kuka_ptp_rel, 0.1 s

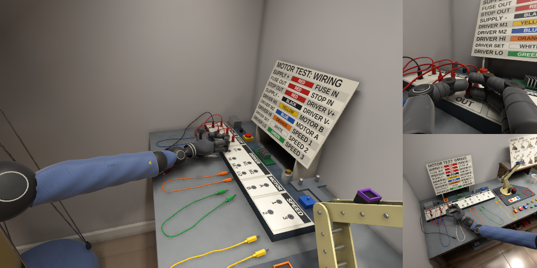R joints 22 20 -50 69 25 4 126, 970 -92 66, 96 28 -2, 28 -96 -2, 1, tips 0 -14 159, 15 6 161, -15 11 161. Torso joints 934. Base. Camera 543 -840 538, 34 81 -47, 92 -39 0

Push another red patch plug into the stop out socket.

PTP_REL {A1 -0.04, A2 -0.15, A3 0.05, A4 -0.47, A5 0.00, A6 0.38, A7 0.05}
GRIP(0.0)
